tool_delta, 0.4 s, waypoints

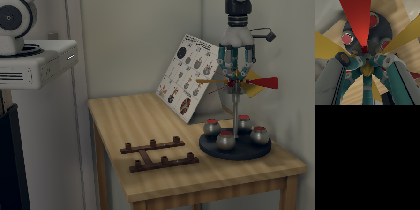R 233 339 1315, 0 100 0, -96 0 -29, 20, tips 0 -19 146, 17 -5 147, 10 14 146, -10 14 146, -17 -5 147. Base. Camera 1357, -1 31 95, 100 3 0

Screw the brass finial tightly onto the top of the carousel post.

R500500500500500497502t500499500i501500500m500501500r499500500l499500500
